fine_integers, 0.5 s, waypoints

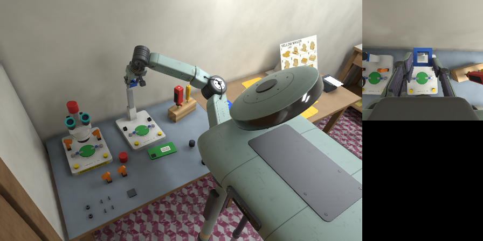R 827 150 311, 53 1 -85, 2 -100 0, 44. Base. Camera -162 492 1036, 60 -40 -69, -50 -86 6
82656,14976,31126,-30190,-366,-8576,4373,0,0,0

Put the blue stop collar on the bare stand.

84899,15992,29468,-30008,-1230,-8674,3468,4,-3,-1
